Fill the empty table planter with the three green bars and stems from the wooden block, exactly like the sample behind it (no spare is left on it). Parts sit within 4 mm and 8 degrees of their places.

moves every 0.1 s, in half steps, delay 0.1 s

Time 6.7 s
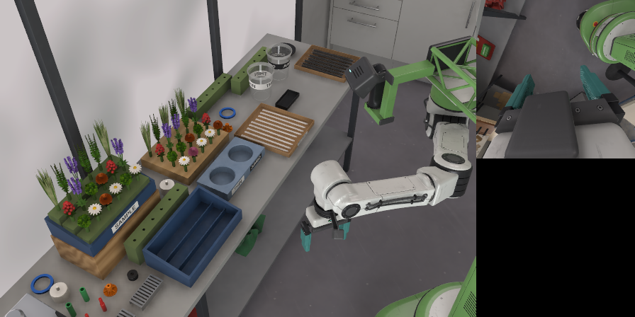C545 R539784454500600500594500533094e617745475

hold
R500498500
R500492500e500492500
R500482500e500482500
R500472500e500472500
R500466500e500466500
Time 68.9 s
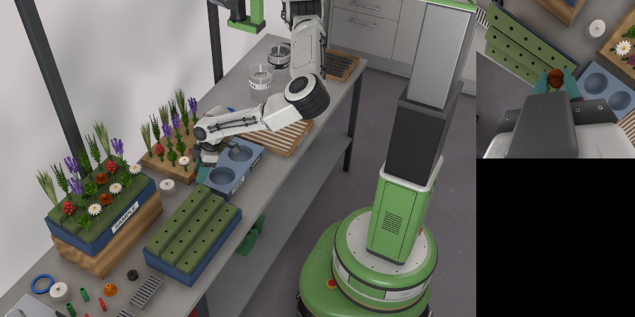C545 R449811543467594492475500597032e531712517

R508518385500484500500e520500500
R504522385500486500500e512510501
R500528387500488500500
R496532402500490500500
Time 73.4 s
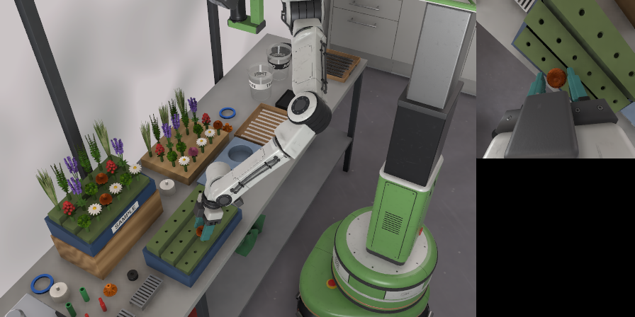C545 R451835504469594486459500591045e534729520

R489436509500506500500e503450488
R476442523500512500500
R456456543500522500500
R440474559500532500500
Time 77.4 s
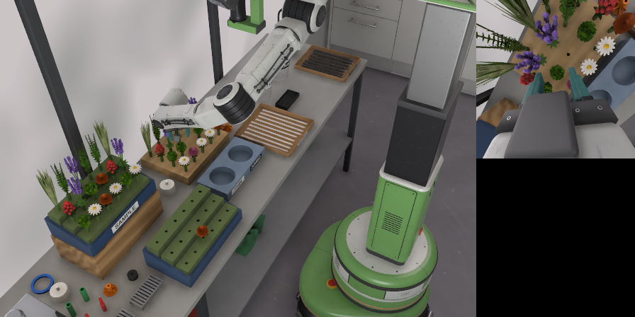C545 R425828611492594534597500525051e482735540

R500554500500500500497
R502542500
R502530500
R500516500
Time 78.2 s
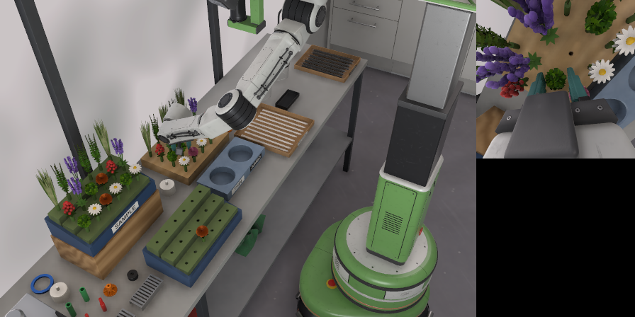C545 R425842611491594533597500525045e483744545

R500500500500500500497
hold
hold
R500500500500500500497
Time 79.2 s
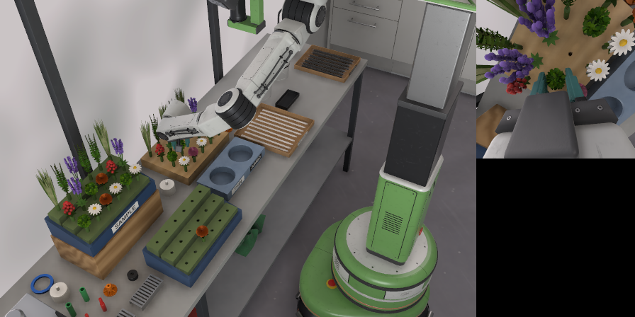C545 R425837611491594533597500525038e483740543

R507404467500492500500
R510412445500484500500
R516428424500478498500
R518444410502474500500
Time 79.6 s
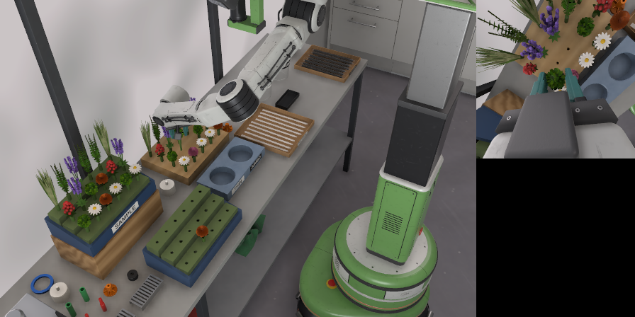C545 R426818605489594532595501530037e486727534

R521466399502472500500e579468451
R525486393500470500500e578476459
R527502393500470498500e577488468
R527510393500470500500
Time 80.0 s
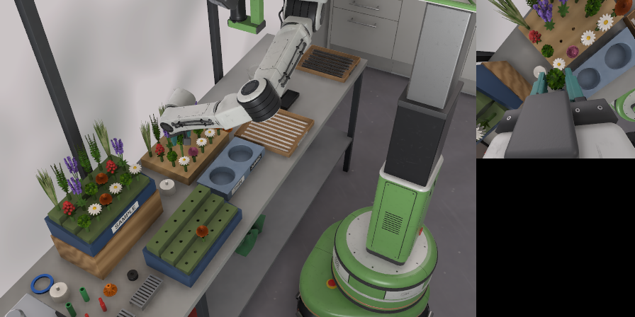C545 R430810584483594530587500549037e502720524

R527512393500468500500
R526508391500468500500
R522502389500470500500e567492485
R520498389500470500500e557494490
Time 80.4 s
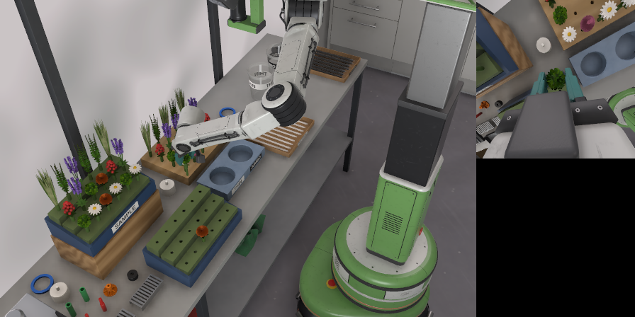C545 R436812562477594526574500567037e518720520

R516494388498470500500e550496493
R512494388498468500500e542500496
R504500387500468500500e528506499
R498504390500470500500e518514502
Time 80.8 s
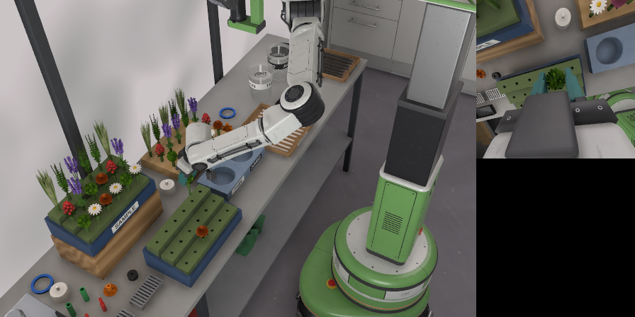C545 R439811539472594520558500582037e529719518

R495510396500472500500e506518503
R494516408500474500500e496522504
R495528434498482500500e488524505
R496536462498490500500
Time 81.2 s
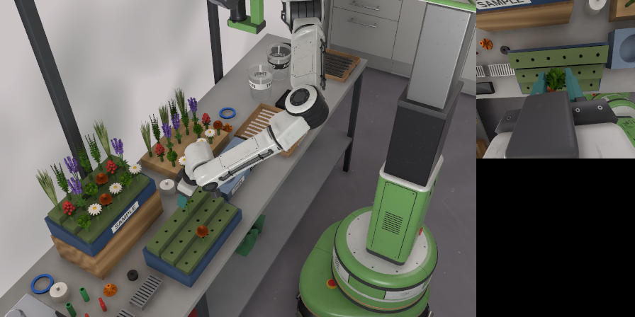C545 R439813517469594514540499592037e531723519

R499528486
hold
hold
hold
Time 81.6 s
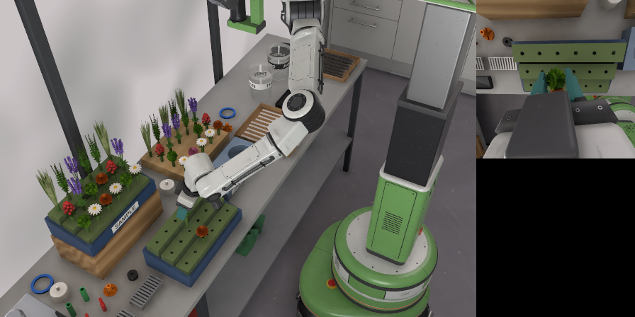C545 R438819512468594512536500593037e530727520

R502500500
R504504498
R504508498
R504510498
R504510500
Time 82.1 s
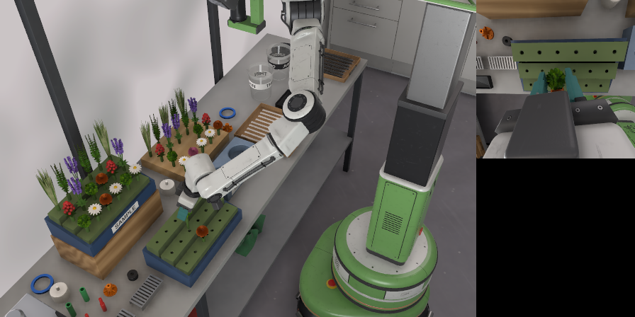C545 R439819512468594512536500593037e530728520

R502510500
R502510500
R500510500
R500510500
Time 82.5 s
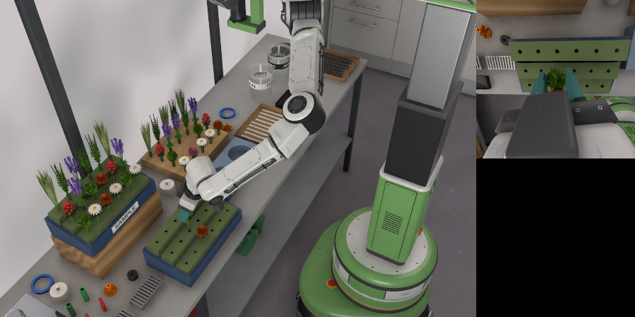C545 R439822511468594512536500593037e530729520

R500510500
R500510500
R500510500
R500510500
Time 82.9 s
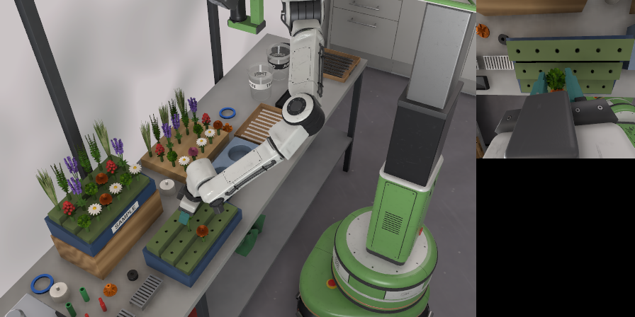C545 R439824511468594512536500593037e530731521

R500510500
R500510500
R500510500
R500510500
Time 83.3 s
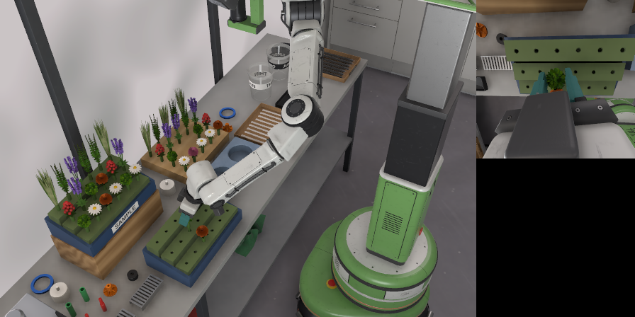C545 R439826511468594512536500593037e529733522

R500512500
R500512500
R500510500
R500510500
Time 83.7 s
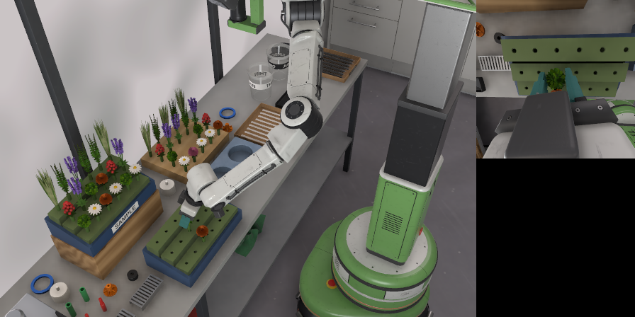C545 R439829511468594512536500593037e529735522

R500510502
R500508502500500500513
hold
hold
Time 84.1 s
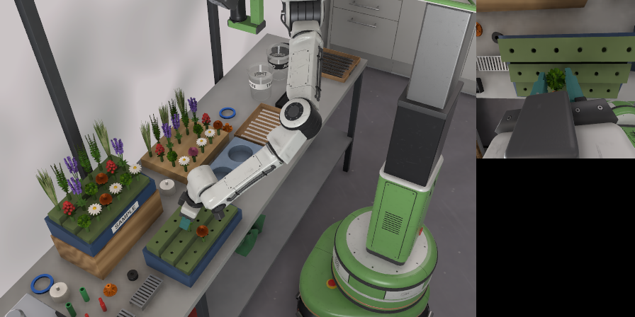C545 R439831512468594512536500593037e528736523

hold
hold
hold
hold
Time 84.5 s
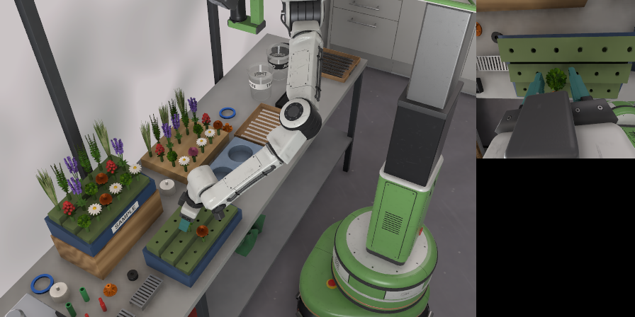C545 R439831511468594512536500593050e528736523

hold
hold
R500476500e503476492
R500450502e508458485
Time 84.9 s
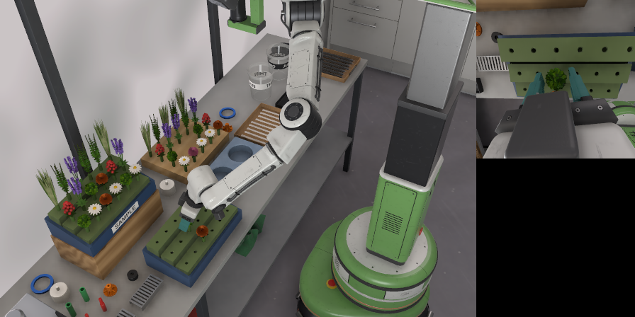C545 R439831511468594512536500593050e528736523

R496432517500500502500e514448482
R490432539502498504500e514450484
R481452568503498506500
R476478593503498508500
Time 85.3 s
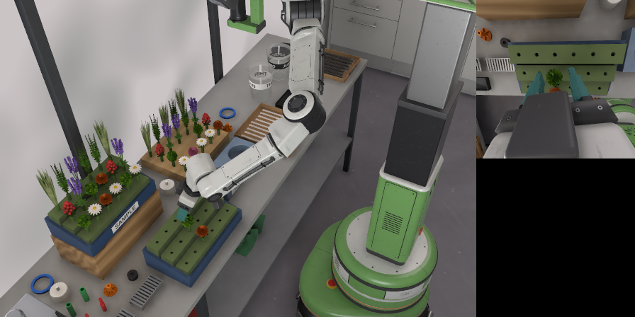C545 R438819515467593512535500594050e530726520

R471494608505498508500
R471496608505496510500e474486499
R471496608503496510500
R471496608503498510500
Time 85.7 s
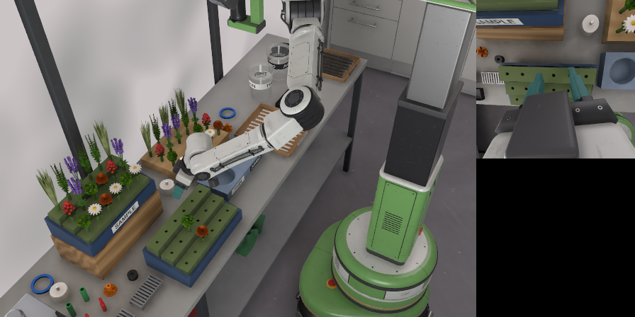C545 R433816535461591514533500594050e527723519

R471496608505498510500
R473496605505496510500
R473496607503496510500
R471496608503496510500
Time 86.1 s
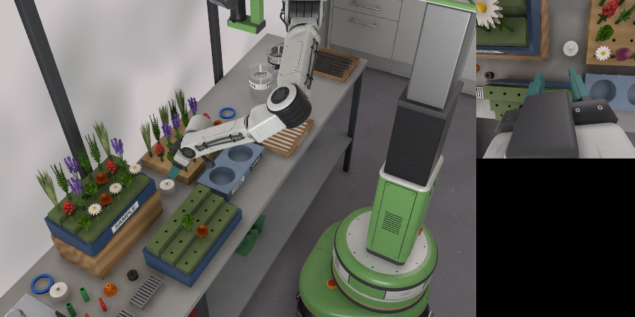C545 R427815558454588515531500595050e519722520

R471496608503496510500
R471496606503496510500
R473496603503498508500
R474496597503498508500
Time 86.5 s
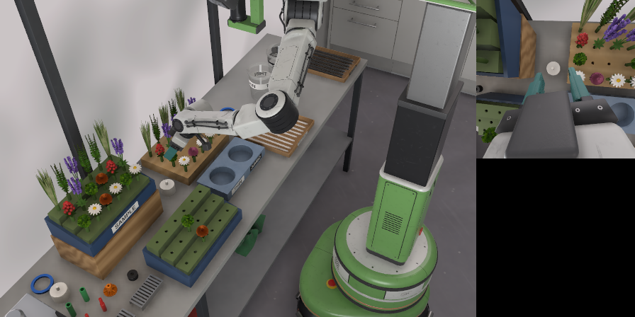C545 R421815580448584516529500596050e511731524

R480496579501498508500
R486496556501498506500e476532523
R491498529e485514512
Re494504505
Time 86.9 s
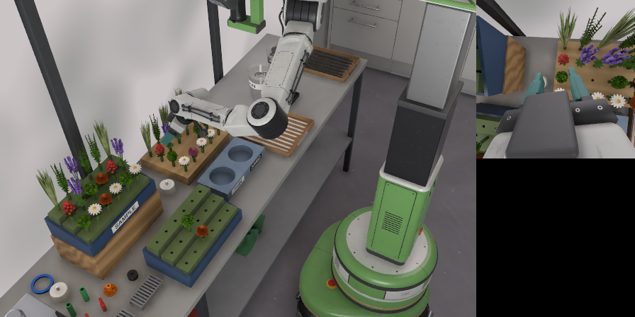C545 R417814597444581516527500596050e505741531

hold
R502500500
hold
hold
hold
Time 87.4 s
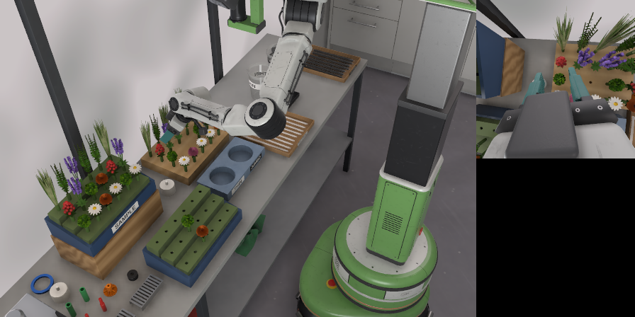C545 R416814598444581516527500596050e504742531

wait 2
R502518500
R502538498
R502558500
R500564500
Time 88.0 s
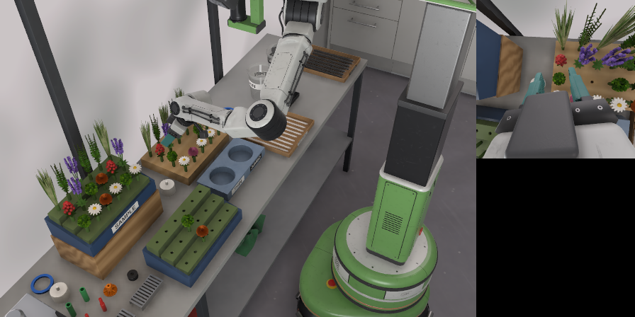C545 R416819598444581516527500596050e505744532

R500570500
R500568500
R502560500e498526518
R502550500500500500497e496520515
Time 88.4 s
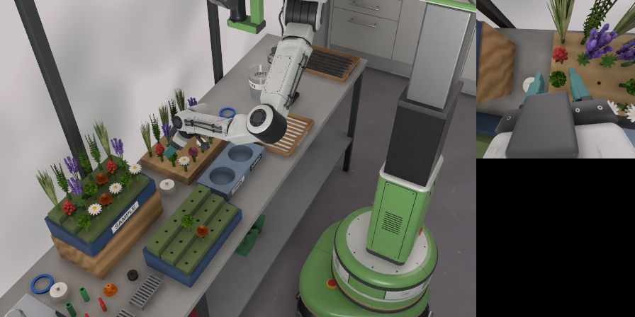C545 R416834598444581516527500596050e505751536

R500540498e497516512
R500532500e499514510
R500516500e499508506
R500504500500500500497e500502502
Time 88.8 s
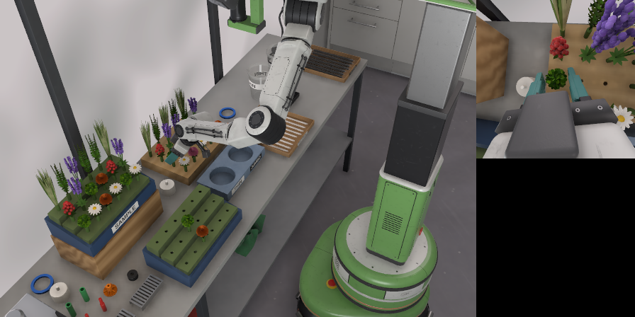C545 R416842598444581516527500596047e505755539

hold
R500500500500498500497
hold
R502500500500500500497
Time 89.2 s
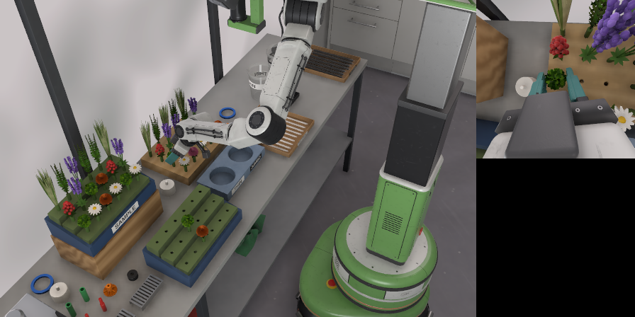C545 R416842598443581516527500596041e505755540

hold
R500498500
R500498500500500500497
hold
R500500500
hold
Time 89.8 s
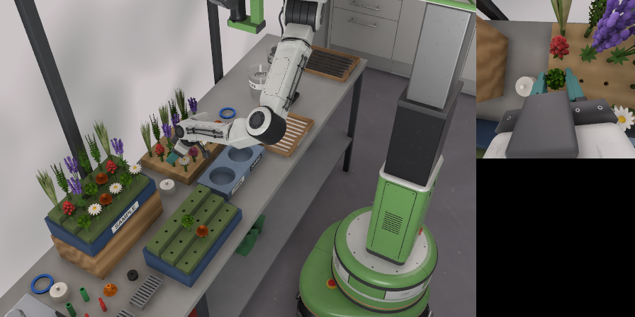C545 R417842598443581516527500596038e505755539

R500500500500500500497
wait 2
R500474500
R500448498
R501426490500498500500
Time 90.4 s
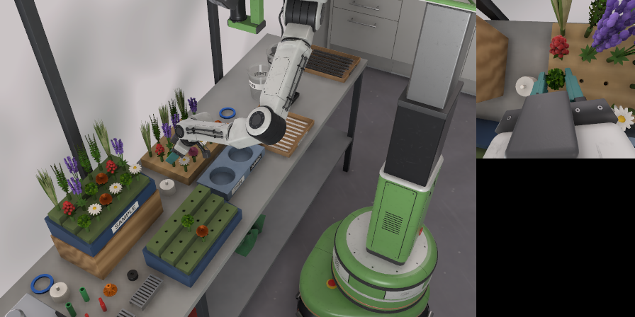C545 R416840598444581516527500596037e505755539

R503424474500494500500
R506438439500482500500e533466466
R510460410500472500500e547476469
R511472394500468500500
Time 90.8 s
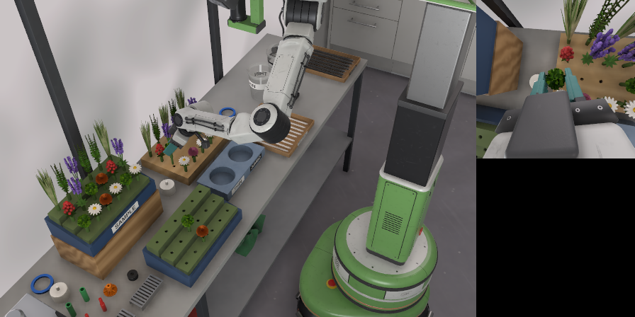C545 R417826592443581512521500598037e509748533

R510474388500466500500
R510476386500466500500
R510476386500466500500
R510474386500468500500
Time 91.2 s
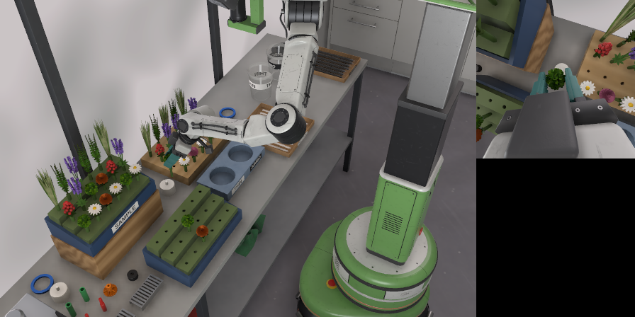C545 R419820569441581499498500600037e520744528

R510474386500468500500e535480486
R510476386500466500500e531480487
R512478388498466500500e527486491
R514480386498466500500e525490493
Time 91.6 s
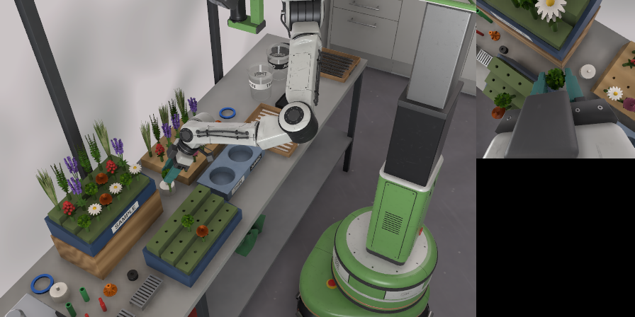C545 R421815545443581485474499597037e528741525

R516482386500466500500e521488494
R518488387500466500500e517490494
R522492387500466500500e516492496
R526498389500466500500e514498499
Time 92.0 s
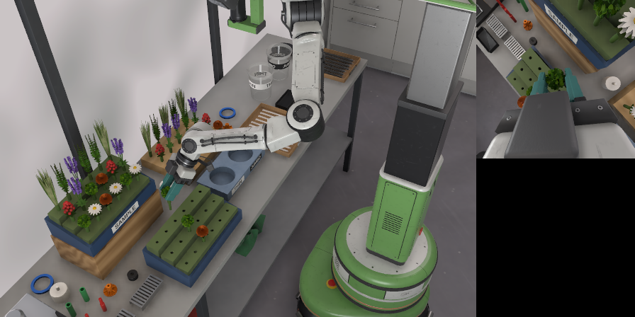C545 R424812525448581473454500589037e532738523

R530506390500466500500e510502501
R535518394498466500500e508508503
R539526397498468500500e504510504
R538530407500470500500e501512506
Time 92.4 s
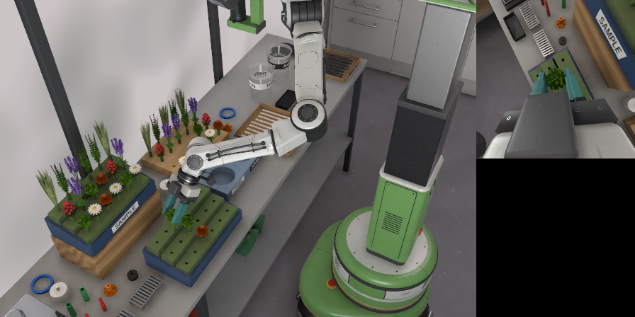C545 R429812501456581462434500575037e534738523

R534530422500474500500e495514507
R523534447498482500500e491516507
R513538470
R507526489500498500500
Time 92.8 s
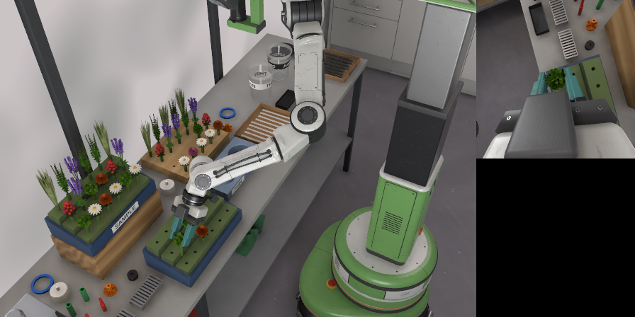C545 R437819483465581453420500560037e534741525

hold
hold
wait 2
R498498500
hold
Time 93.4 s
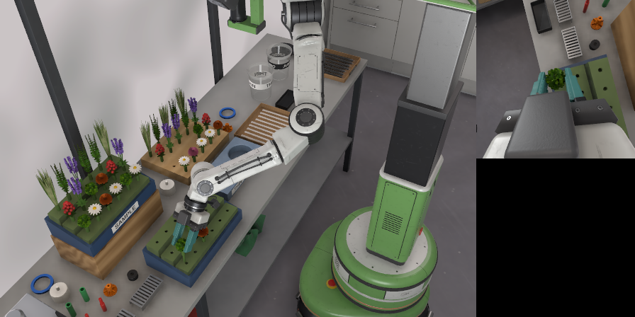C545 R438823481465581452419500559037e533743525

hold
hold
R500502502
R502504504
R505506506
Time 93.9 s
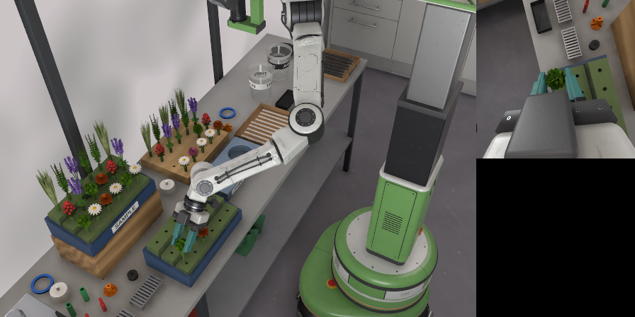C545 R438823481465581452419500559037e533743525

R507508505
R505510506
R502510504
R502510500
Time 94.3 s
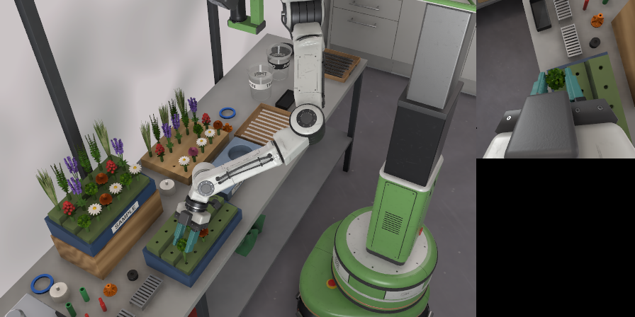C545 R439825482465581452419500559037e534744526

R502510500
R500510500
R500512500
R500512500
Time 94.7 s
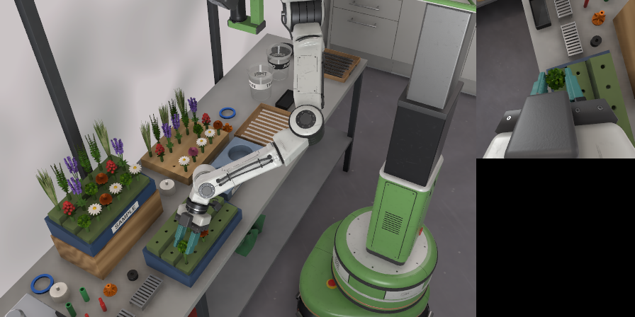C545 R439827482465581453419500559037e533745527

R500510500
R500510500
R500510500
R500512502
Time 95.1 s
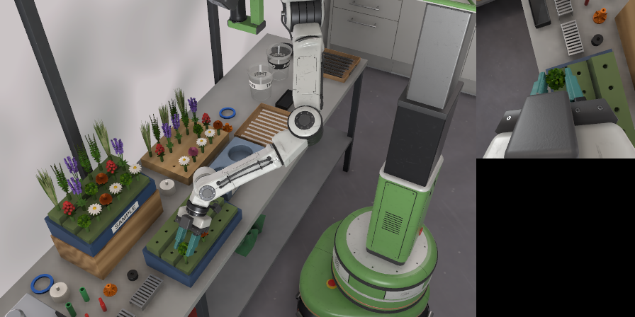C545 R439830482465581452419500559037e532747527

R500510500
R500510500
R500510500
R500512500
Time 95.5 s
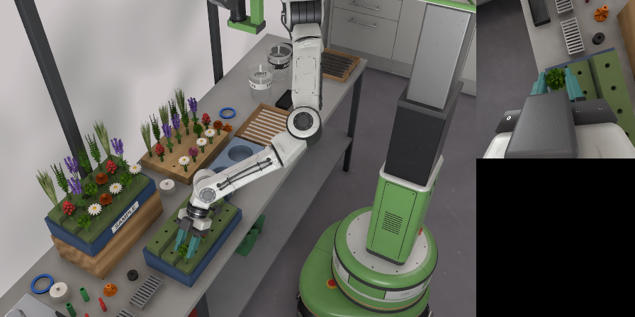C545 R439832482466581452419500559037e532748528

R500510500
R500510500
R500510502
R502510502500500500513
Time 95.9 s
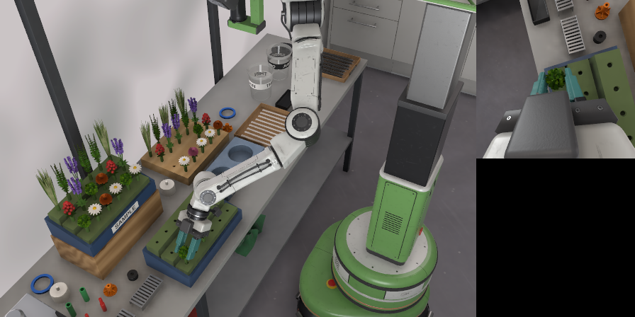C545 R439835482466581452419500559037e531749529

hold
hold
R500498498
hold
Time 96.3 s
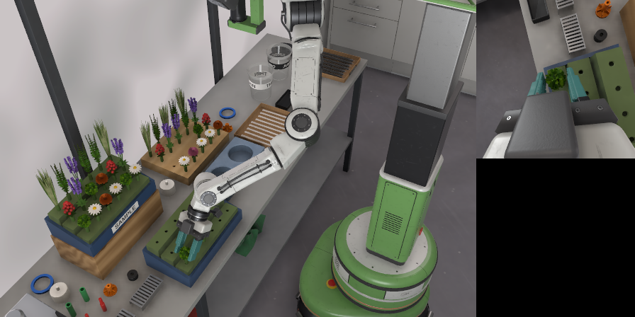C545 R439836482465581452419500559048e531750529

hold
hold
hold
hold
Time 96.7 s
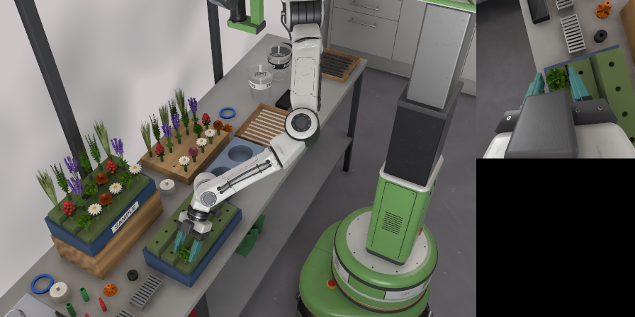C545 R439836482465581452419500559050e531750529

R500472500e507482489
R500444504500500500503e516468482
R498422520e526462479
R497420543502502498500e526464481
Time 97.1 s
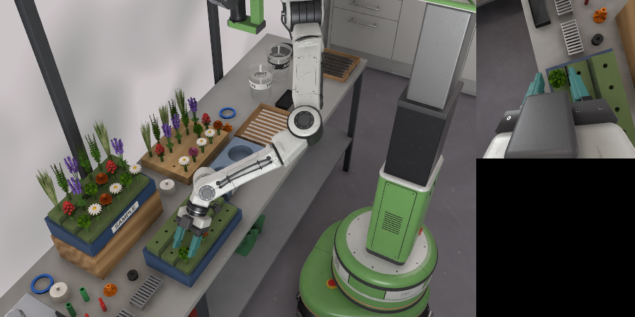C545 R439828482466581452419500559050e532746527

R492436573506504495500e519476488
R491460600508504495500e508490495
R488480616508504495500e496500500
R489490620508504495500
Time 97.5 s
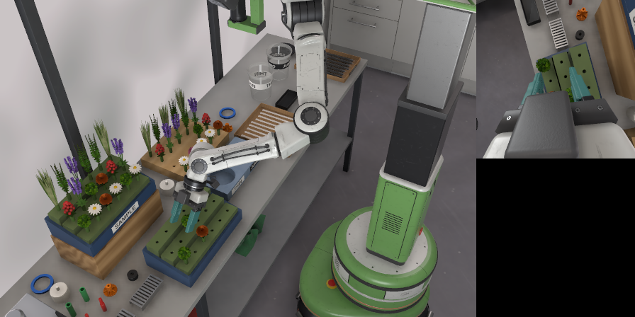C545 R437817499466583456421500561053e536741525

R489500620507506493500
R489508620507506493500
R489514618507506493500e467520512
R489518618508506495500e462524516
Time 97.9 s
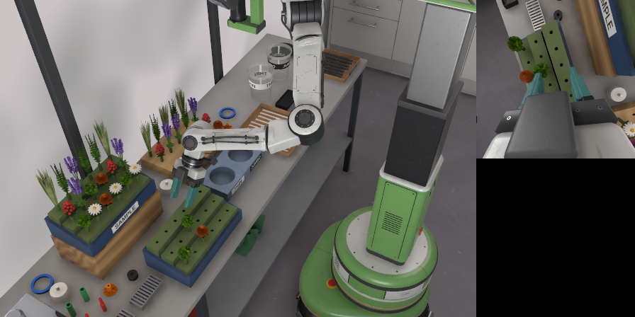C545 R435817524468587462423500564053e533744526

R488522616506506495500e458528521
R489524618506506495500e454532525
R491526618507506493500e451534527
R490524616507504493500e447534532
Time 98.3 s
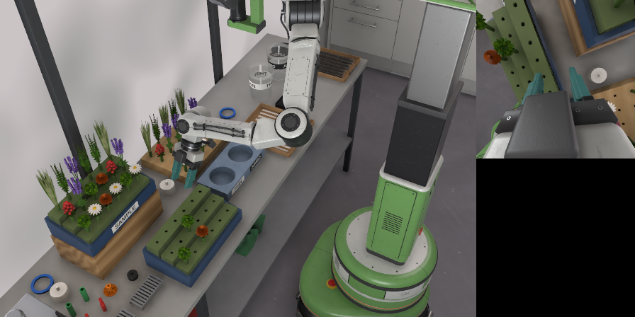C545 R433821545470589466425500566053e524750530

R488524616507504493500e446534536
R489522618507506493500e444534540
R490524616506506495500e445536546
R490522612506506495500e449534548
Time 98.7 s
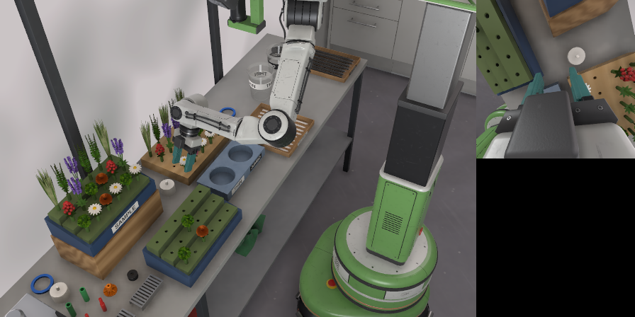C545 R431827573474592473428500570053e513757538

R493524589506504495500e458528543
R495526563504502496500
R497518530
R499506512
